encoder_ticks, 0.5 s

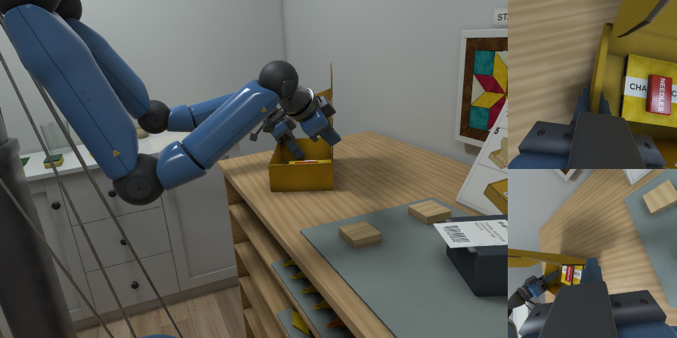R joints 5 12 112 21 -82 18, 615 -186 167, 66 29 -70, -13 -87 -48, 0. L joints 0 24 74 16 -70 -30, 682 154 28, 47 -25 -85, -48 -88 0, 14. Torso joints 701. Base. Camera 190 -954 419, 27 90 -33, 94 -32 -10
2106,2179,3323,2283,1112,2256,0,2043,2321,2890,2225,1252,1706,14,701,0,0,2048

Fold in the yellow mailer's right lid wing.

2101,2187,3309,2279,1116,2258,0,2044,2322,2863,2231,1275,1697,11,700,0,0,2048
